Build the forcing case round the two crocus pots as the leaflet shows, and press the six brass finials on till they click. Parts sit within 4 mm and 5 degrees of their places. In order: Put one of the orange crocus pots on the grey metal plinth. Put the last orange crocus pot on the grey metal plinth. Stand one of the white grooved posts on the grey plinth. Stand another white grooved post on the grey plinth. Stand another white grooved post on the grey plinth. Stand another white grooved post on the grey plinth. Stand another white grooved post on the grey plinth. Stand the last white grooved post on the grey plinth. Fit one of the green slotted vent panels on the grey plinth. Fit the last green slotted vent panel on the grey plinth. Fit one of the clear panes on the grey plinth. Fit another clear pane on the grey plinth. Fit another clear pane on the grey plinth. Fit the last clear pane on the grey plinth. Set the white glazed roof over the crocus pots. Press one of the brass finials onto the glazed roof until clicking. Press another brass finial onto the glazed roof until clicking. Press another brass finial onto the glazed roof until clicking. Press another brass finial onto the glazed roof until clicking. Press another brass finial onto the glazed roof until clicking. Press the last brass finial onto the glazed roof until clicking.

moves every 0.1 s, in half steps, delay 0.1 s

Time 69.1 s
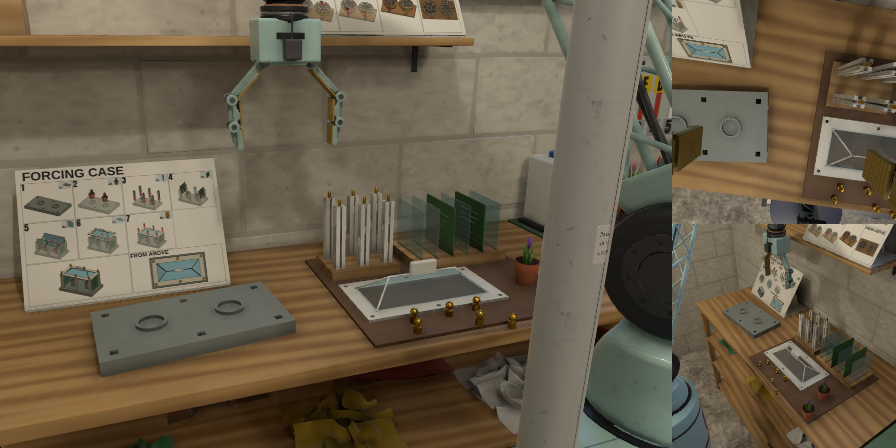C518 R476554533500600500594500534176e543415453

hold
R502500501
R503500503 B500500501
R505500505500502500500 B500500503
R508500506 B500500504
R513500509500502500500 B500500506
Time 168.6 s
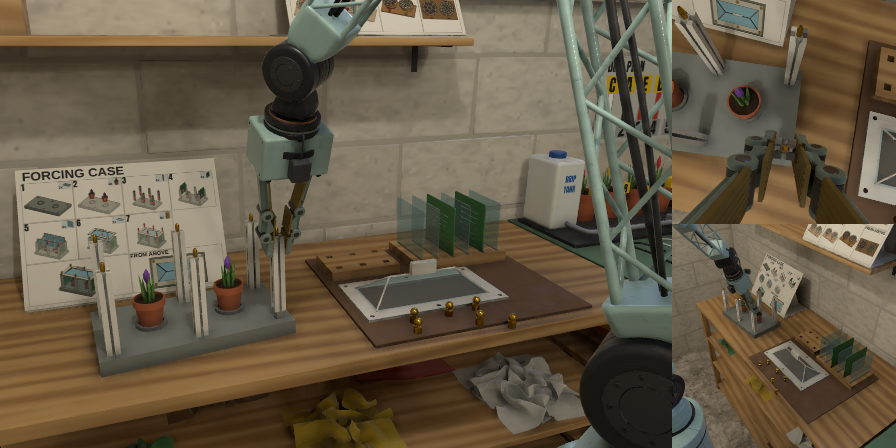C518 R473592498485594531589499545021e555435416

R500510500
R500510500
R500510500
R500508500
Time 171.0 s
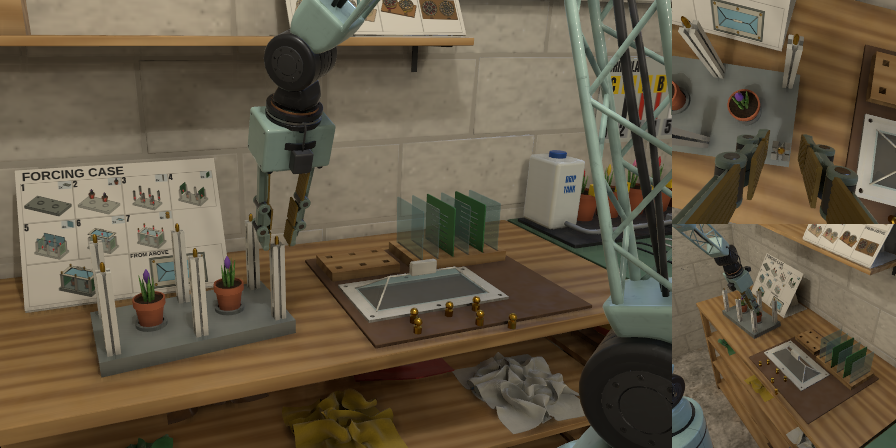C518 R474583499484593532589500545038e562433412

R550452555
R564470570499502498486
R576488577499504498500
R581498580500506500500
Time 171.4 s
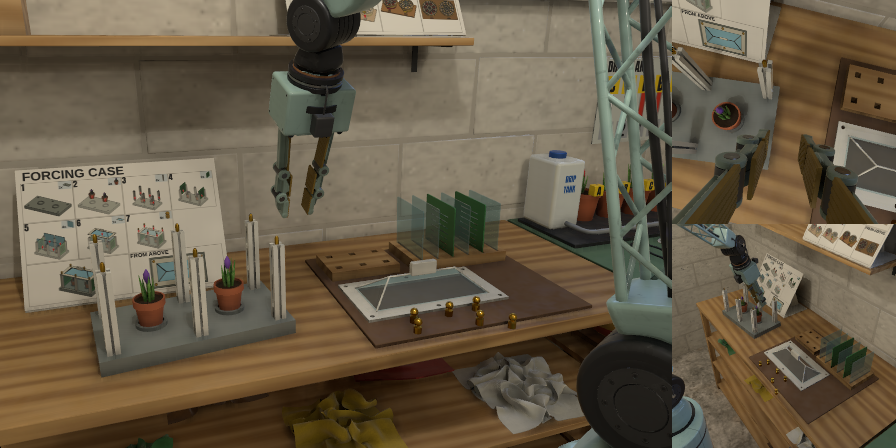C518 R485574511484594531590500544032e568432413

R585502579
R587506579503504497500
R588506576503506495500
R588506576
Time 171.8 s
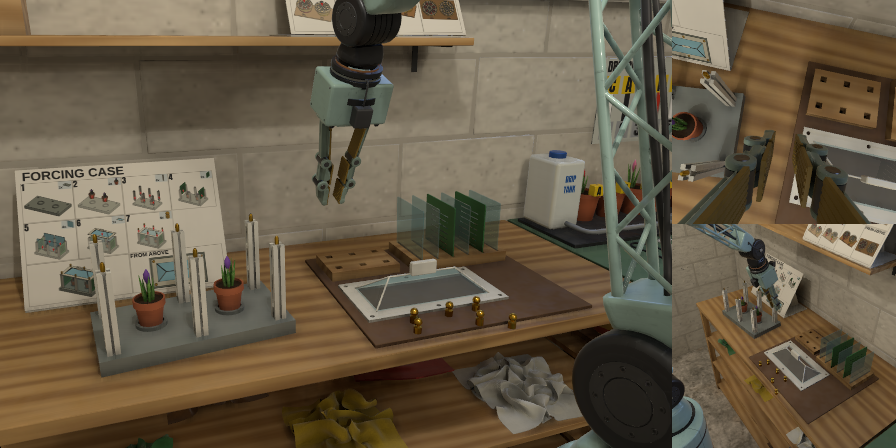C518 R503574527484594530591502542024e572432418

R588506576503506497500
R588506576503506497500
R590506576
R590508576503504495500
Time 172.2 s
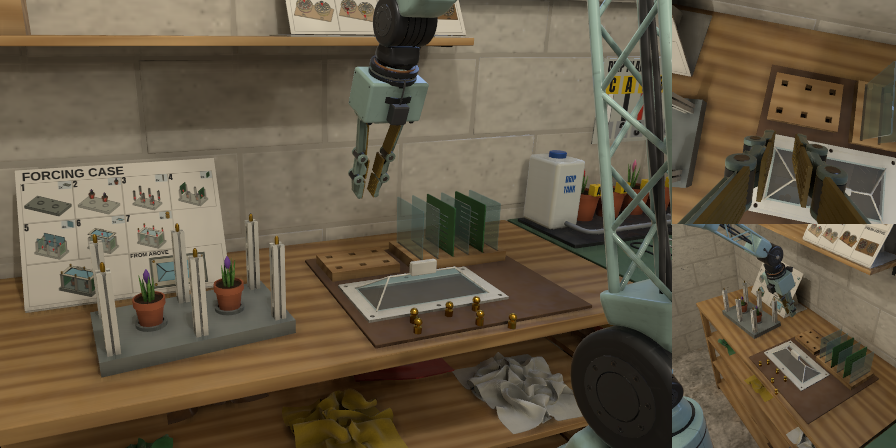C518 R521575543485594531592502539024e575433426

R590506574503506495500
R588506574
R588508576503506495500
R590508576503506497500
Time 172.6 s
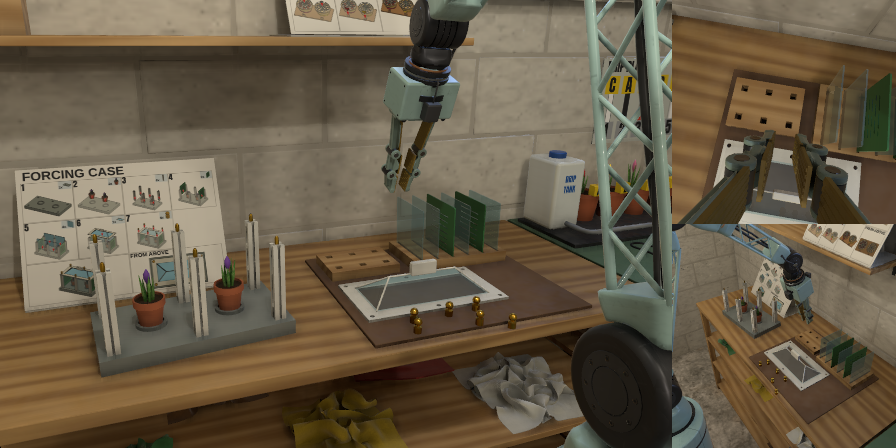C518 R539576558486594531593502538024e578436436

R590510576501506498500
R588512574
R584516575
R578522575503504497500
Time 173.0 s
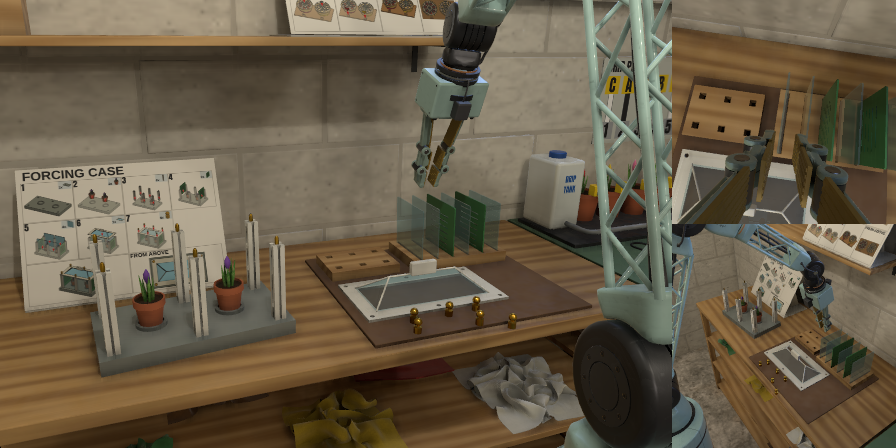C518 R557578573486594530593502536024e583440448

R559536565
R538546550
R517544535
R505536519
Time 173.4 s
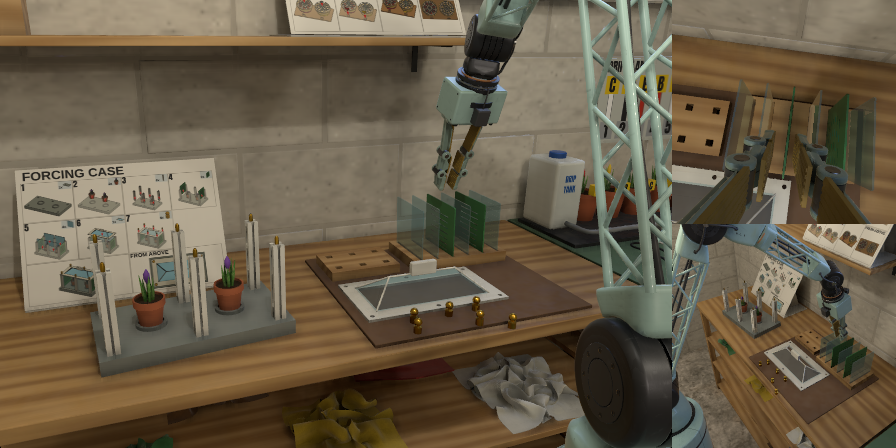C518 R568585585487594530594502534024e586445459

R498518507503502497500
R498508501
hold
hold
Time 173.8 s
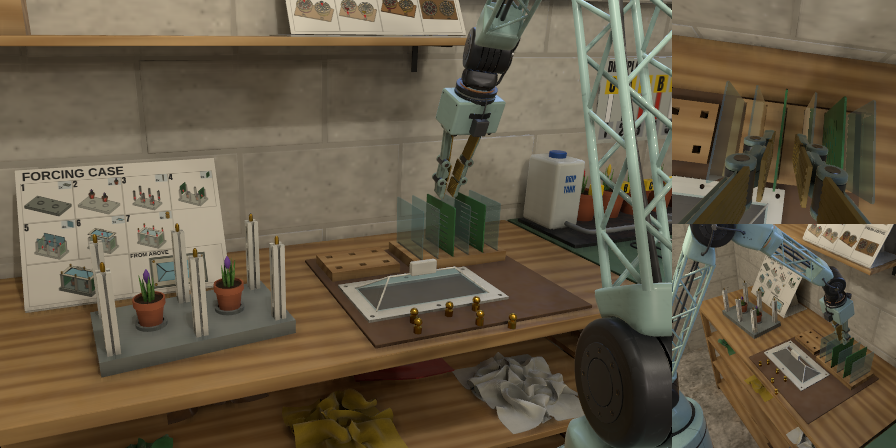C518 R568588587488594532594501534024e585445461

hold
hold
R499510504
R498524509
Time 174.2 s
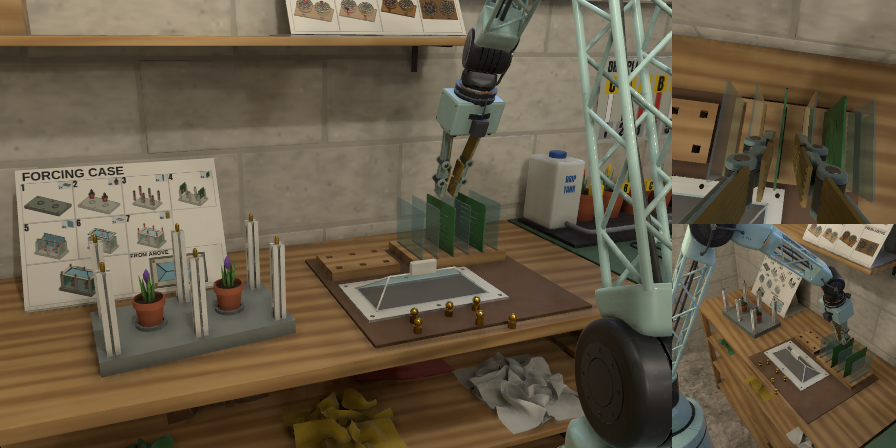C518 R568589587488594532594500534024e585446461

R496542516
R492552517502498499500
R493546514
R497532511
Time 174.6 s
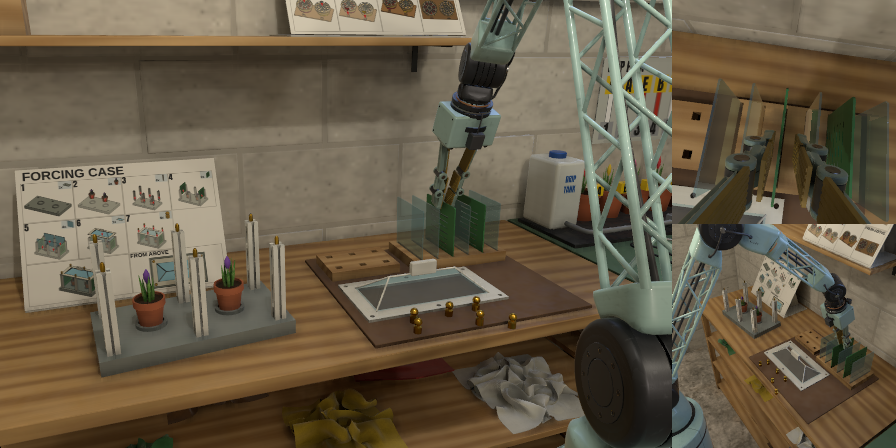C518 R566598590488594532594500535024e584449468

R499512504
R499506502
hold
hold
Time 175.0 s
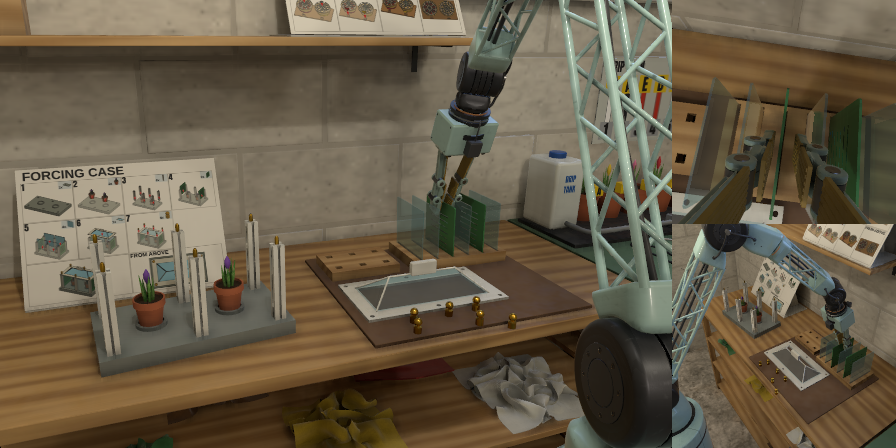C518 R566600591488594533594500534024e584450469

R500500500500500500476
hold
hold
hold
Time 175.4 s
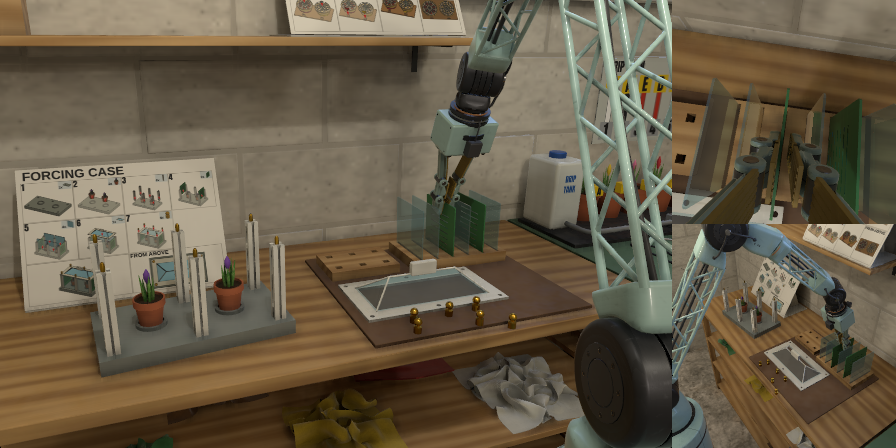C518 R566600591488594533594500535002e584450469

hold
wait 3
R499486498
R499470498
R499442498
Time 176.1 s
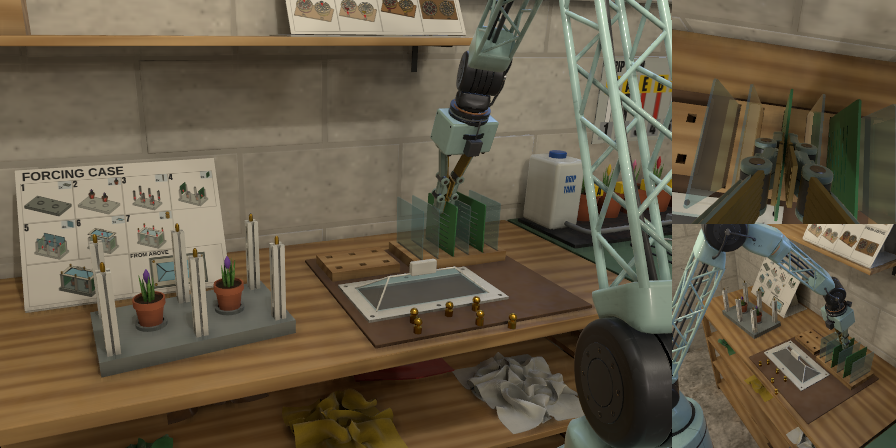C518 R566597591488594533594500534002e584449468

R498422501
R497400497
R493394496
R485392490
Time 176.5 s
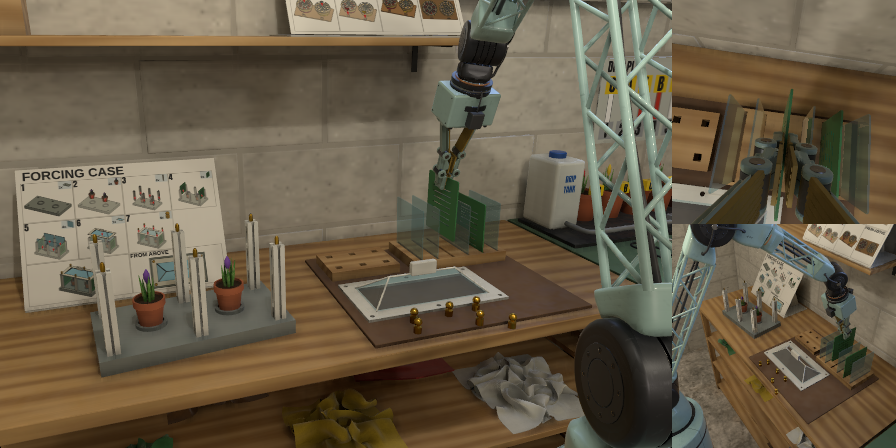C518 R565578590488594533594500534002e584444458

R476394486
R465396478
R455402470498498501500
R442414461
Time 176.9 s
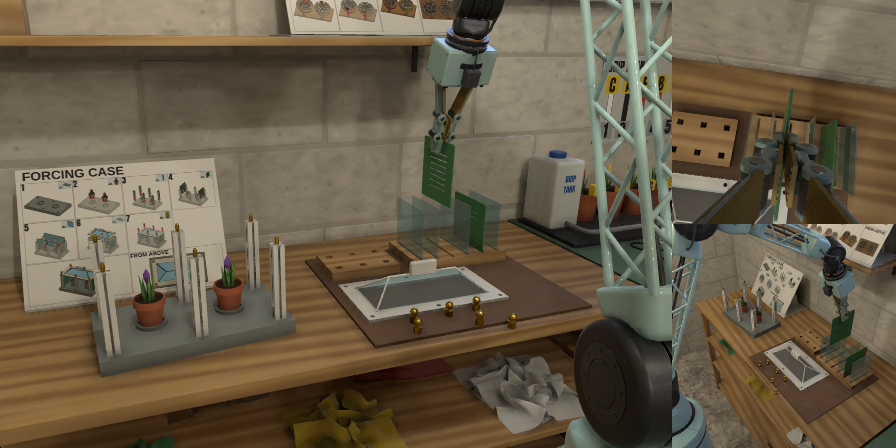C518 R559557586489594533594499535002e583440447

R430428454
R420446447500498500500
R412460442
R408474440499496502500
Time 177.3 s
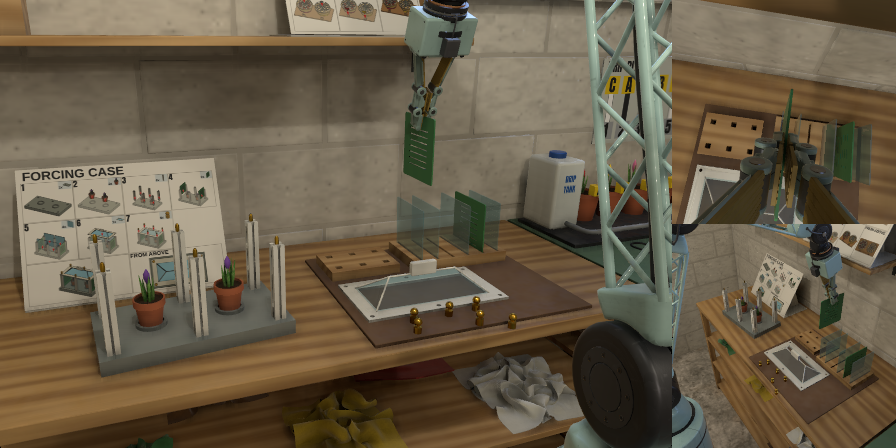C518 R543545575490594533594498535002e579436436

R407482438
R407490438497496503500
R405494436497496503500
R405500436
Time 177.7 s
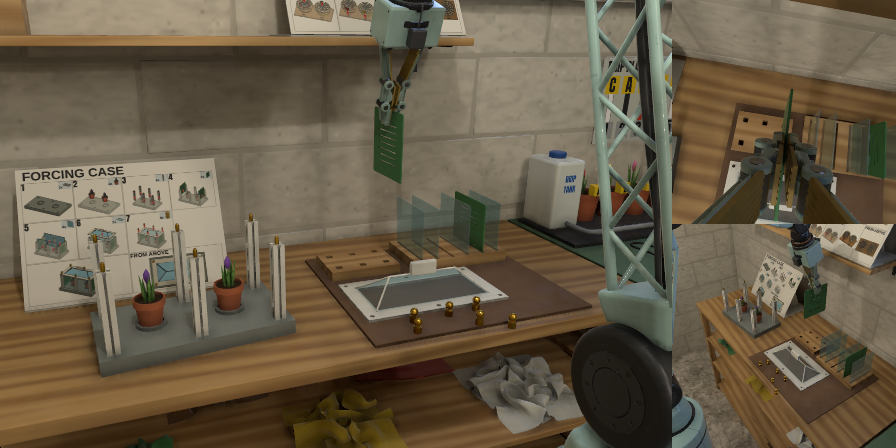C518 R524542562489594533593498537002e575434428

R405502436
R405500438497496503500
R405500438
R405500438497496503500
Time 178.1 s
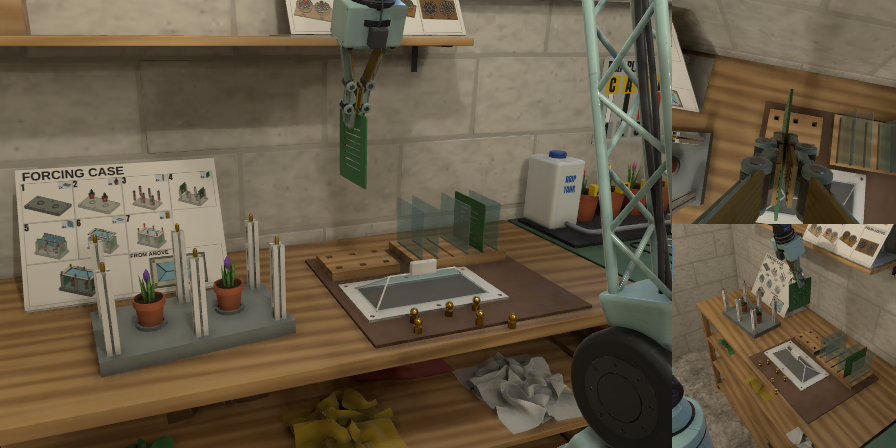C518 R504542549489594532593498538002e571433423

R403500437
R403500439499496504500
R404502441
R405502438
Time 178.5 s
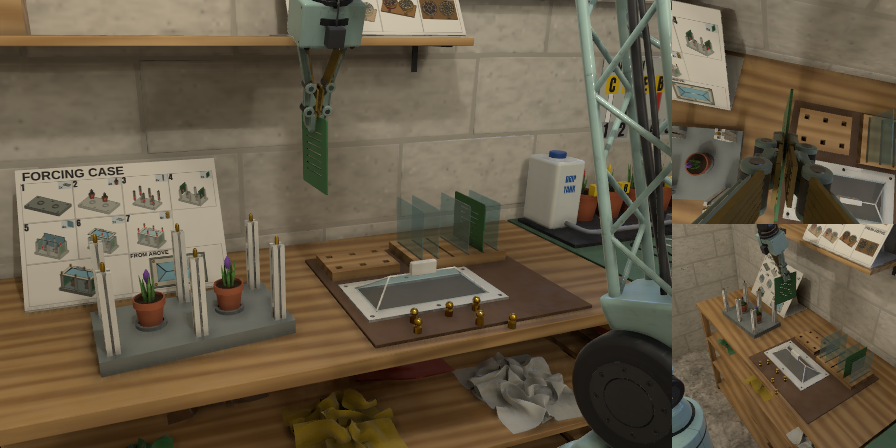C518 R484541537488594533592498539002e566433419

R403502439497496503500
R403500439
R404500441497496503500
R404500441
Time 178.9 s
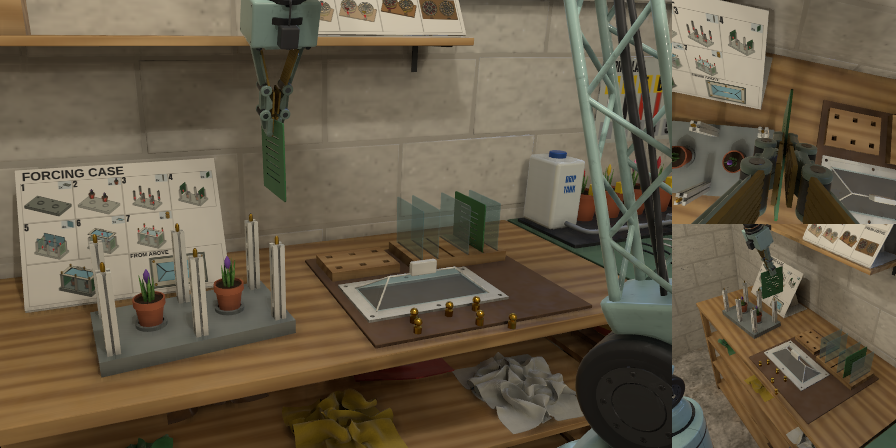C518 R464541524488594532592498540002e559434418

R404502441
R403500439499496502500
R405500438
R404500441
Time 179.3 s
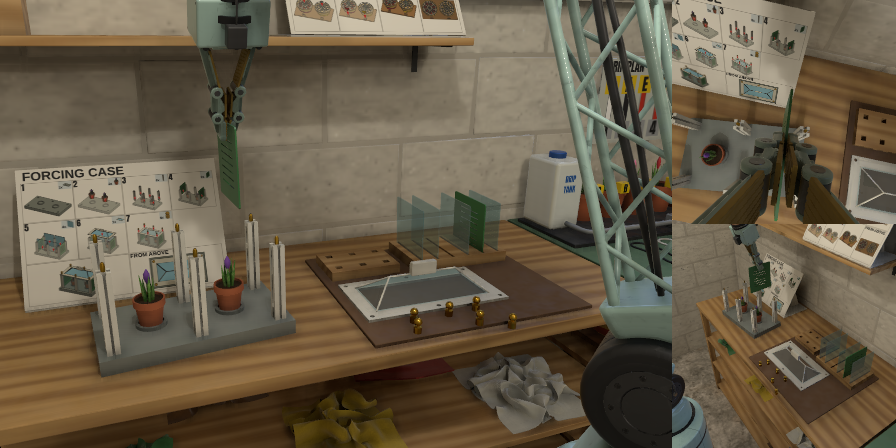C518 R444541511487594532591498542002e549436417

R404502441
R404502441497496503500
R403504439
R406506440499496504500
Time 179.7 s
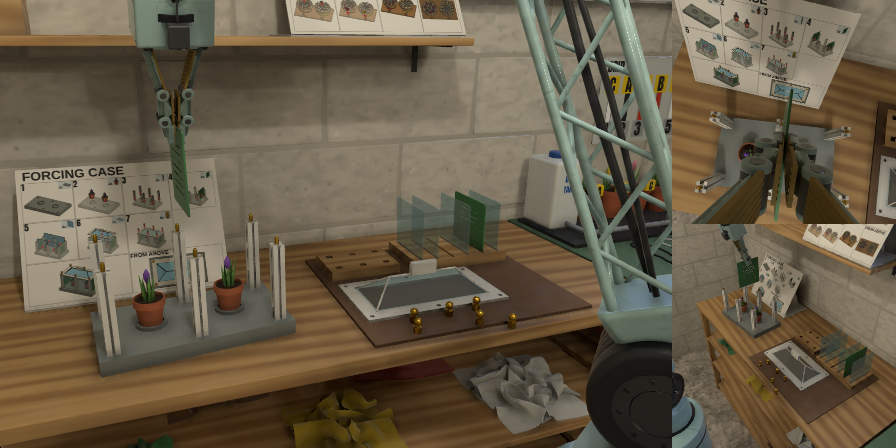C518 R424542499487594531590499543002e538440417

R406510440
R408516441
R409524443
R426534453
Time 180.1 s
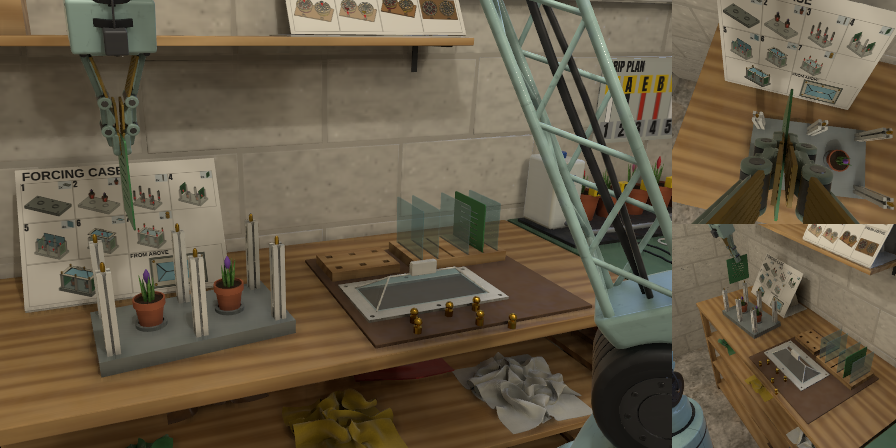C518 R405545486486594531590499543002e524445415

R446540467
R473540482
R490530492
R500518500
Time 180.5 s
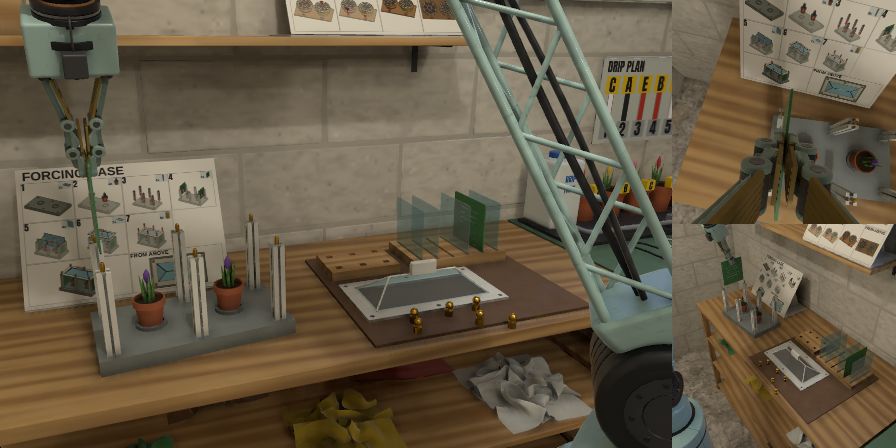C518 R397552481485594532590499543002e518448415

hold
hold
hold
hold
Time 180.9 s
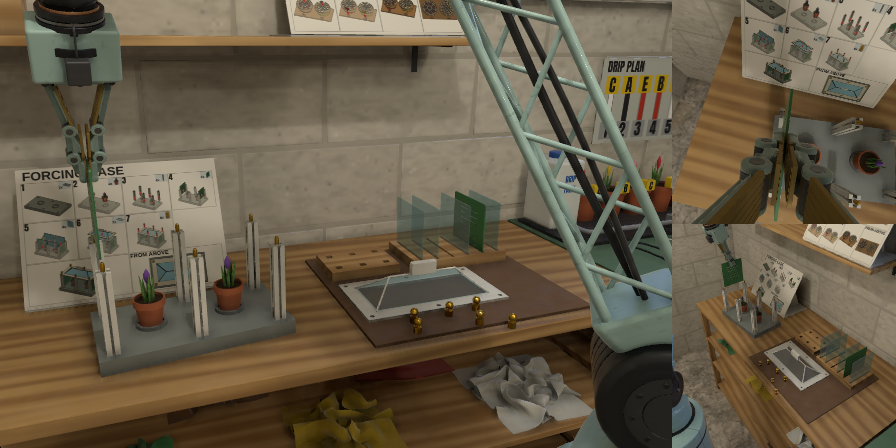C518 R398553482485594531590500544002e519448415

hold
R498504501
R498508501499498498500
R498512501
R500512500
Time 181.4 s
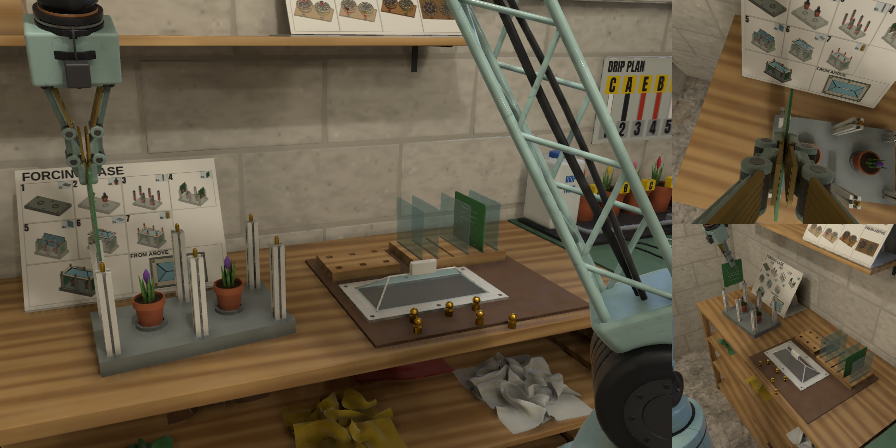C518 R397555482485594530590499545002e518448415

R500510500
R500510500
R502510499
R502512499
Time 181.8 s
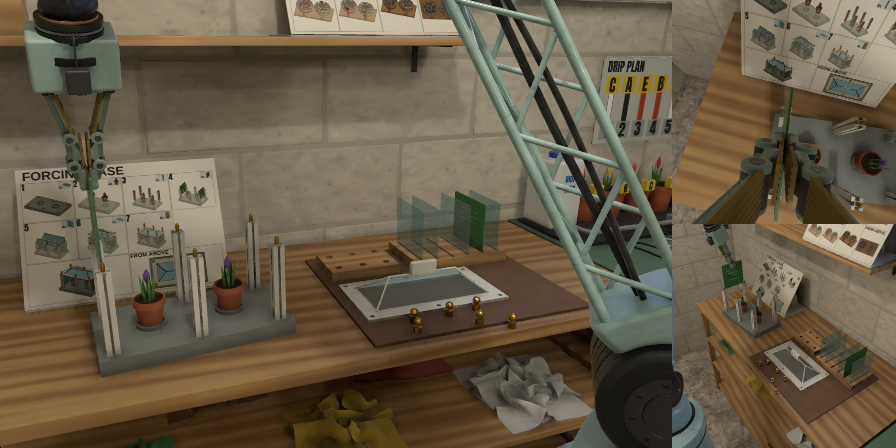C518 R397557482485594531590500544002e517448416

R500510500
R500512500
R500512500
R500510500
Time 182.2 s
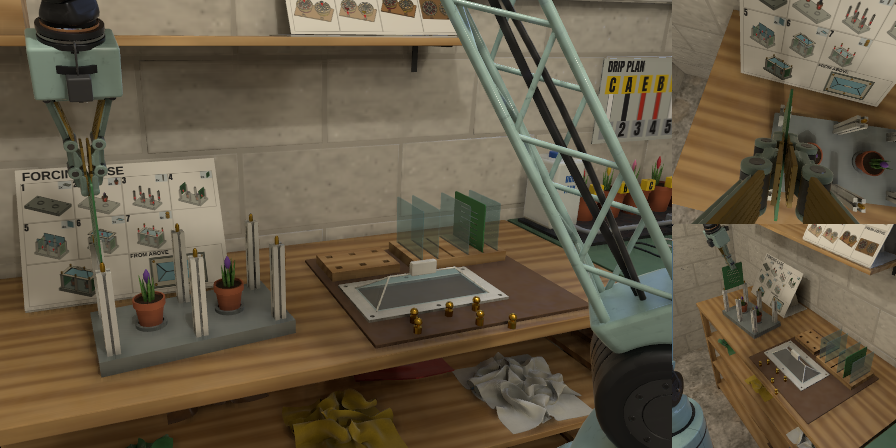C518 R397560482485594531590500544002e517449416

hold
hold
hold
R500512500
R500528500
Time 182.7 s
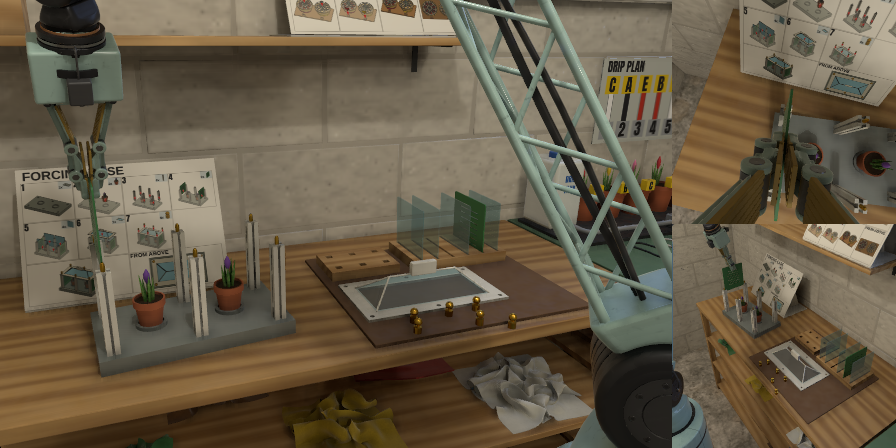C518 R398561482485594530590500544002e516449416

R500552500
R500568500
R500578500
R500578500
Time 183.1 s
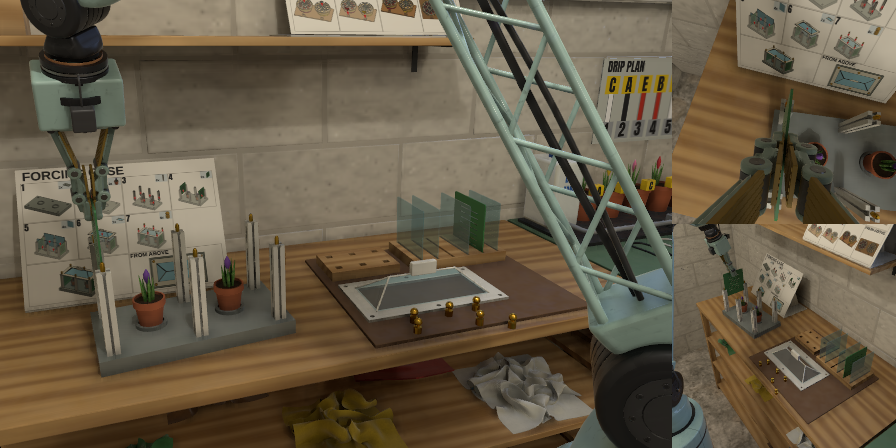C518 R397574482486594531590499544002e513451417

R501576498
R502574499
R500568500
R500554500
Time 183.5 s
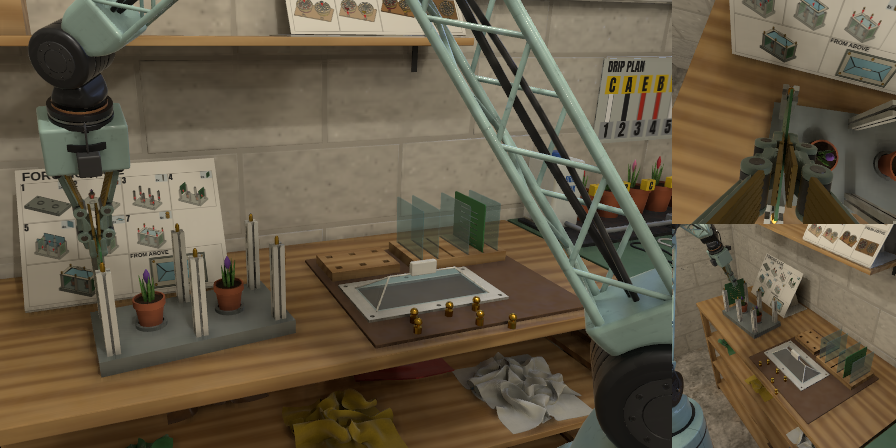C518 R397590482485594531590499544002e507455419

R500538500
R502524499
hold
hold
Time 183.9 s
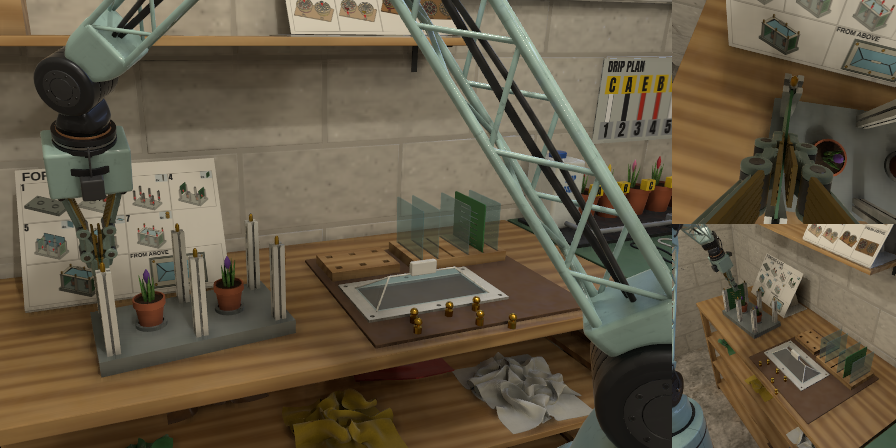C518 R398595482485594531590500544002e506456420

R500502500
hold
R500502500500500500518
hold
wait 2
